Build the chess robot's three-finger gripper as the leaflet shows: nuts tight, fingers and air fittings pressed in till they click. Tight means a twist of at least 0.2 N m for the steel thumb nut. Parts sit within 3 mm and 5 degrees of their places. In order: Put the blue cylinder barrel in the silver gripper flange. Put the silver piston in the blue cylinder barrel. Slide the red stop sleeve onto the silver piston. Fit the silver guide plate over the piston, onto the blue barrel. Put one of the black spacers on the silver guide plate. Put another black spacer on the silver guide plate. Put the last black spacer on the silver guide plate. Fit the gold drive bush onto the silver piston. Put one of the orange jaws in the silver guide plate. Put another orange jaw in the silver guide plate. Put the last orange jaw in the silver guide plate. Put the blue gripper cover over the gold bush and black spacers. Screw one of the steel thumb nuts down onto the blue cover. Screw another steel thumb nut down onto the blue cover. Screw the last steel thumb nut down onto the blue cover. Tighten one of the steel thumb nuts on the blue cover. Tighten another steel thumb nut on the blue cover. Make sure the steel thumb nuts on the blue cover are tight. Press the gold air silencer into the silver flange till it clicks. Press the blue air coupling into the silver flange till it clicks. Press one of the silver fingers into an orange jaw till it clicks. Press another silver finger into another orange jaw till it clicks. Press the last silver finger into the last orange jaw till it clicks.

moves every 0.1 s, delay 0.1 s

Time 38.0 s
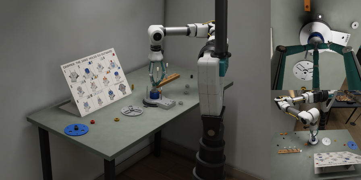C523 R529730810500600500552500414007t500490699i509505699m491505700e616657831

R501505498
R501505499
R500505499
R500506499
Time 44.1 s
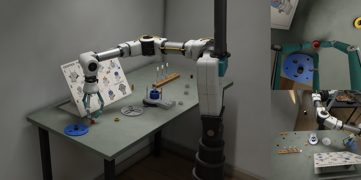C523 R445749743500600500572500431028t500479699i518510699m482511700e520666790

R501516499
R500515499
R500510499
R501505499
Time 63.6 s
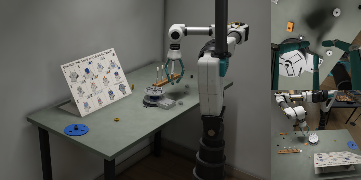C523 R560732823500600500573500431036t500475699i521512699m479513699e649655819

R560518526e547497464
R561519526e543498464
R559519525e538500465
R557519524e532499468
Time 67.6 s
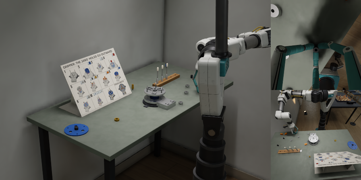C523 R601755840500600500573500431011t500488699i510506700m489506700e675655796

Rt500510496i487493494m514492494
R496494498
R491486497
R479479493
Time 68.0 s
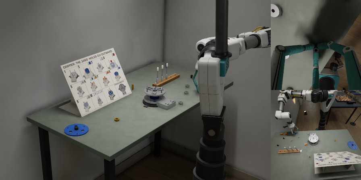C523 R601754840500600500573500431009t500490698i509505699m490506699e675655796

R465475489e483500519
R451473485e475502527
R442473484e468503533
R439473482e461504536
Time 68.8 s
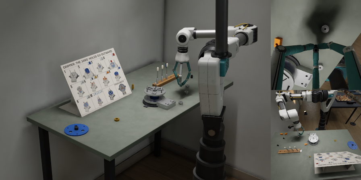C523 R567737831500600500573500431009t500490698i509505699m490506699e656656814

R438473481
R440474482
R441475482
R448480484
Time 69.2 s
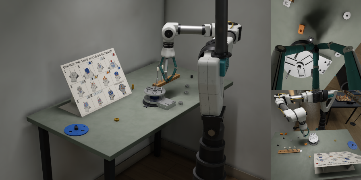C523 R546729826500600500573500431009t500490698i509505699m490506699e637656825

R459488486
R473495490
R487499494
hold
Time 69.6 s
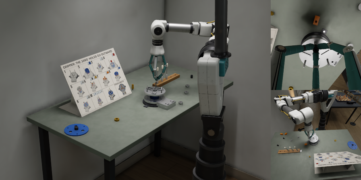C523 R532725822500600500573500431009t500490698i509505699m490506699e621656830

hold
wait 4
R502498499
hold
hold
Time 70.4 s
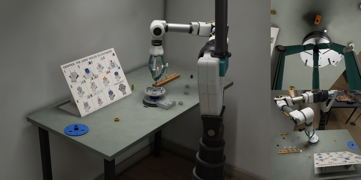C523 R531725822500600500573500431009t500490698i509505699m490506699e620656830

hold
Rt500508498i487496495m514492494
hold
hold
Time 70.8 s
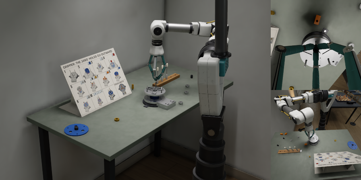C523 R532725822500600500573500431009t500490698i509506699m490506699e620656830

R500500498
R501501498
R501503498
R501504499i487495495m515493493
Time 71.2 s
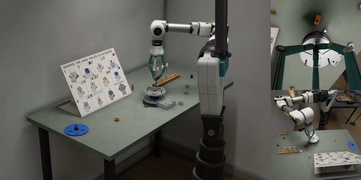C523 R532725822500600500573500431009t500490699i509506699m489506699e620656830

R500505499
R500505499
R500505498
R501505498
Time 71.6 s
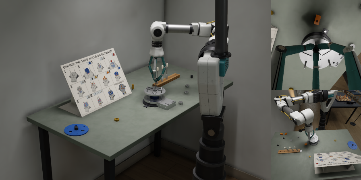C523 R532727822500600500573500431009t500490699i509506699m490506699e620657830

R501505498
R501505499
R500505499
R500506499
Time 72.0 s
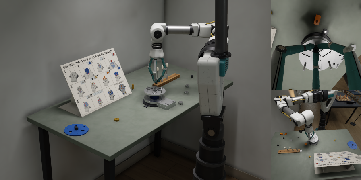C523 R532730822500600500573500431009t500490699i509506699m490506698e620657830

R500506498
R501506498
R501505498
R501507499
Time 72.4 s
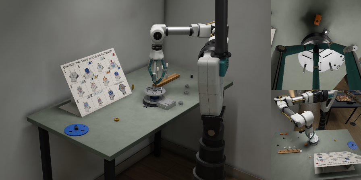C523 R532731822500600500573500431009t500490699i509506699m490506698e620657830

R500498499
hold
hold
hold
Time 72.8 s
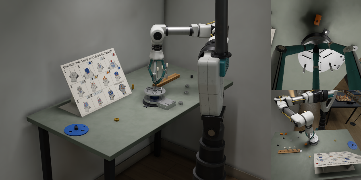C523 R532732822500600500573500431009t500490699i509506699m490506698e620657830

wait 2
R501499498
R501500498
R501501498
R501504498
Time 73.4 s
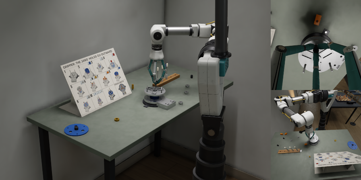C523 R532732822500600500573500431009t500490699i509506699m490506698e620657830

R501506499
R501508499
R501498499
hold
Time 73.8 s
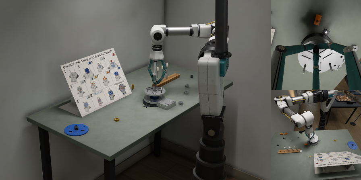C523 R532732822500600500573500431009t500490699i509506698m490506698e620657830

Rm514493496
hold
hold
R500498498m515492494
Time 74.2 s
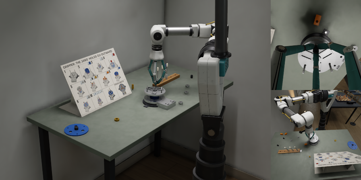C523 R532732822500600500573500431009t500490699i509506698m490506699e620657830

R500499498
R500500498
R500501498
R501503499
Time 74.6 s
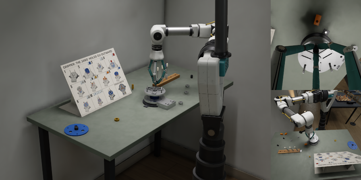C523 R532732822500600500573500431009t500489699i509506699m490506699e620657830

R501504499
R501505499
R500505498
R500506498
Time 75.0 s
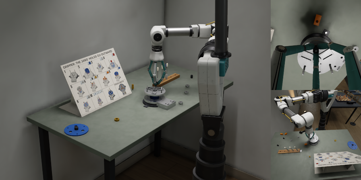C523 R532734822500600500573500431009t500489699i509506699m490506699e620657830

R501506498
R501505498
R501504498
hold
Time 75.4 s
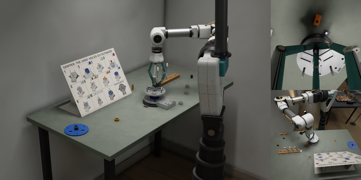C523 R532736822500600500573500431009t500489699i509506699m490506699e620658830

hold
hold
Rt500506498i490496497m511493496
Rt500502499i496499499m504497499
R500499499t500499500i500501500m500501500
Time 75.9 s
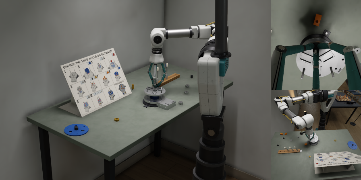C523 R532737822500600500573500431009t500489699i509506699m490506699e620658830

Rt500499500i501501500m499501500
Rt500499500i501501500m499501500
Rt500498500i502501500m498501500
Rt500495500i504502500m496502500
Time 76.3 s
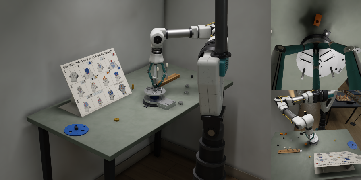C523 R532737822500600500573500431013t500487699i511507699m488507699e620658830

Rt500495500i504502500
Ri503502500
Rt500498500i502501500
R501497498
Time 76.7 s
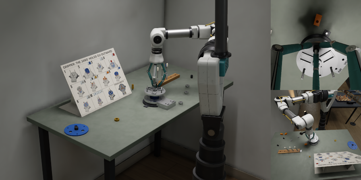C523 R532737822500600500573500431023t500482699i515509699m484509699e620658830

R501489498
R501479499
R507468504
R515463511
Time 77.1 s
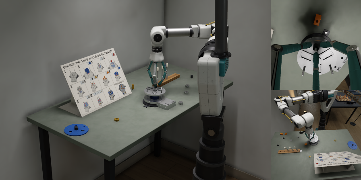C523 R532733822500600500573500431024t500481699i516509699m484509699e620657830

R529475521
R541491530
R549507537
R552512540
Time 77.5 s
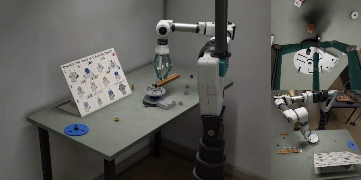C523 R542726829500600500573500431024t500481699i516509699m484509699e629656828

R552513540e545499481
R552513539
R552513539
R552514539
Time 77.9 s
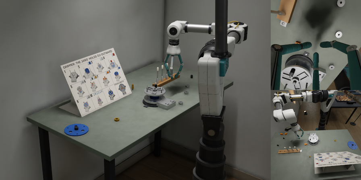C523 R560731843500600500573500431024t500481699i516509699m484509699e645655821

R552514539e528499483
R552513539
R552513539
R552513540
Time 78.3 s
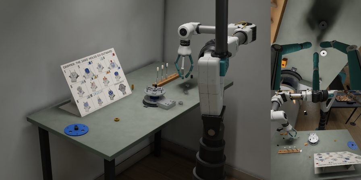C523 R578736857500600500573500431024t500481699i516509699m484509699e655654815

R552513540e513502490
R552513539e509504493
R551513538e506504495
R548513536e503505498
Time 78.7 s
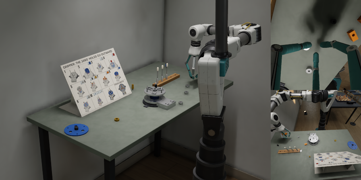C523 R596741871500600499573500431024t500481699i516509699m484509699e661654810

R540514529
R530515522
R517511512
hold
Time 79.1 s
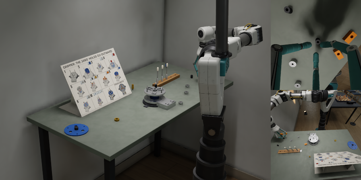C523 R609747880500600499573500431024t500481699i516509699m484509699e662655809

R502500500
hold
hold
hold
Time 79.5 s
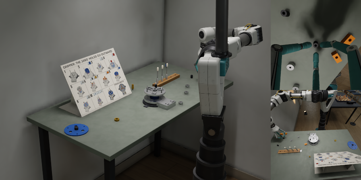C523 R610748881500600500573500431024t500481699i516509699m484509699e662655809

hold
hold
R499499498
hold
hold
R499498499
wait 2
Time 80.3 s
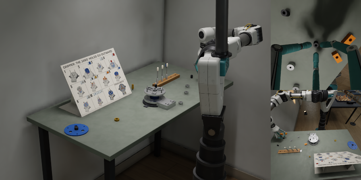C523 R610748881500600500573500431024t500481699i516509699m484509699e662655809

hold
R500506499
R500514499
R501518499
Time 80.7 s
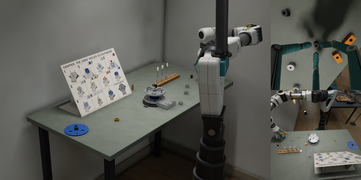C523 R610749881500600500573500431024t500481699i516509699m484509699e662655810

R500516499
R500510498
hold
hold
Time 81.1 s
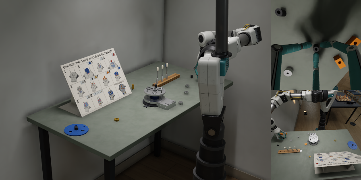C523 R610754881500600500573500431024t500481699i516509699m484509699e660656811

hold
Rt500502500i498499500m501499500
Rt500504500i496498500m503498500
hold
Rt500504500i496498500m503498500
Rt500504500i496498500m503498500
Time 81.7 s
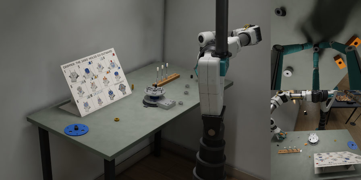C523 R610755881500600500573500431018t500485699i513508699m487508699e660656811

Rt500504500i496498500m503498500
Rt500504500i496497500m503498500
Rt500502499i497498499
Rt500505498i492495497m508496497
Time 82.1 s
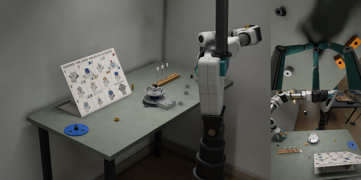C523 R610754881500600500573500431012t500488700i510506700m489507700e660656811

Rt500509496i487492494m513493494
R499498498t500510496i487492494m513492494
R495491494
R488484489m511493496
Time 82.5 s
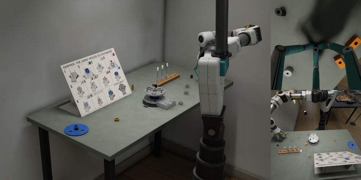C523 R610754881500600500573500431009t500489698i509506699m491506699e660656811

R476478478e500499500
R465477469e499500501
R456478461e496499503
R452479457499501500500e492498506
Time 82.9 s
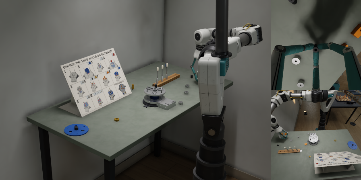C523 R601748874500600501573501431009t500489698i508506699m490506699e661655810

R450480455e488498509
R449479455t500509497i489491495m511492495e487500510
R450479455e484501512
R450480456e481501514
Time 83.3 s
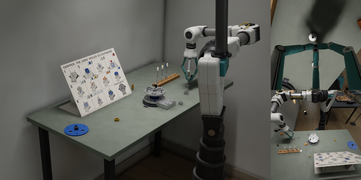C523 R583741860500600500572500431009t500489698i509506699m490506699e659654812

R449480456e477502516
R449480455
R450480455
R450480455
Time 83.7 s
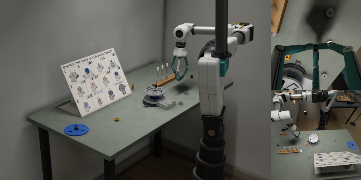C523 R566735845500600500572500431009t500488698i509505699m490506699e652655817

R450480455
R450480455
R450480455
R450480455
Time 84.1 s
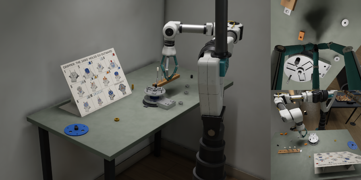C523 R548728830500600500572500431009t500488698i509505699m490506699e639655824

R450480455
R450480455
R451485456e443501511
R454491459e445499507
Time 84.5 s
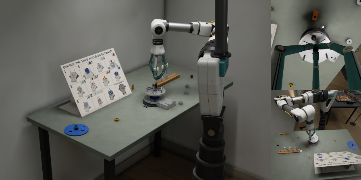C523 R530722816500600500572500431009t500488698i509505699m490506699e620657830

R465503468
R478512478
R490513489
hold
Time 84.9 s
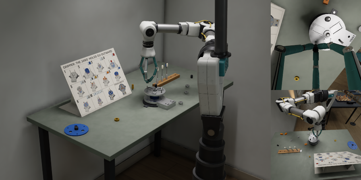C523 R518723806500600500572499431009t500488698i509505699m490506699e603657832

hold
hold
hold
Ri489491494m511491495
hold
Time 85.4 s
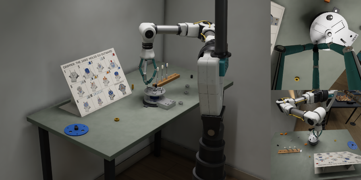C523 R518725806500600499572500431009t500488698i509505699m490506699e602657832

R502498499
hold
hold
hold
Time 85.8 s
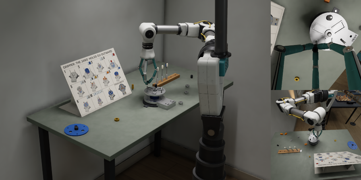C523 R518725806500600499572500431009t500488699i508505698m490505699e603657832

Ri490491495
hold
hold
R501499498
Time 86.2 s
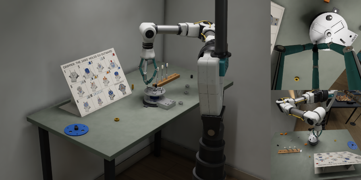C523 R518725806500600499572500431009t500488699i509505698m490505699e603657832

R502500498
R503502498
R503504498
R502505498
R501505498
